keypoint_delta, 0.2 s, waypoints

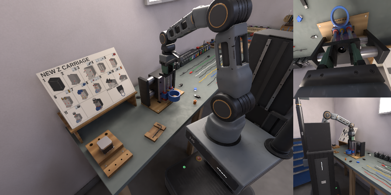R 99 392 782, 1 100 1, -71 1 -70, 47. Base. Camera 637, -5 61 79, 100 8 0

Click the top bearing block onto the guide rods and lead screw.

R500510500493500493507500507
